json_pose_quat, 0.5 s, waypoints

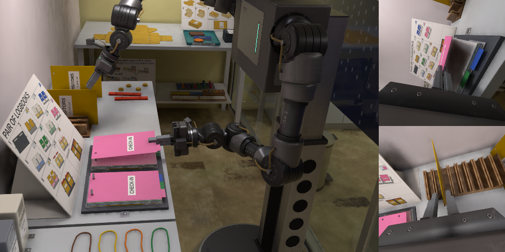R 657 -200 1028, 57 -5 -82, -7 -100 0, 20. L 458 67 920, 99 -6 -9, -9 0 -100, 0. Base. Camera 613 1293 1616, -20 -87 -46, -98 20 5
{"right": {"position": [0.657, -0.200, 1.028], "rotation": [0.013, 0.954, -0.035, 0.297], "gripper": 0.020}, "left": {"position": [0.458, 0.067, 0.920], "rotation": [0.462, -0.505, 0.537, -0.494], "gripper": 0.000}, "base": [0.000, 0.000, 0.000]}

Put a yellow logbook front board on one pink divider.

{"right": {"position": [0.680, -0.202, 0.995], "rotation": [0.010, 0.952, -0.036, 0.302]}, "left": {"position": [0.460, 0.067, 0.909]}}
